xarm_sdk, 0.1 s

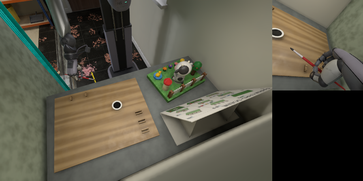R 518 -386 136, 5 20 -98, 83 -55 -7, 0, tips 15 30 90, 16 44 92, 5 38 54, -8 36 48. Base. Camera 1037 -269 702, -50 21 -84, 37 93 1
arm.set_servo_cartesian([517.5, -386.5, 136.2, -176.0, -11.0, 55.6])
arm.set_gripper_position(0)
arm.move_thumb(15.1, 30.0, 90.1)
arm.move_index(16.3, 44.0, 91.7)
arm.move_middle(5.4, 37.7, 54.2)
arm.move_ring(-8.2, 35.9, 47.8)
base.move(0.0, 0.0, 0.0)

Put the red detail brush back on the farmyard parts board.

arm.set_servo_cartesian([529.5, -406.9, 101.3, -177.4, -12.4, 67.4])
arm.move_thumb(15.4, 34.2, 87.9)
arm.move_index(16.7, 39.7, 89.1)
arm.move_middle(5.5, 37.7, 54.1)
arm.move_ring(-8.2, 35.9, 47.7)
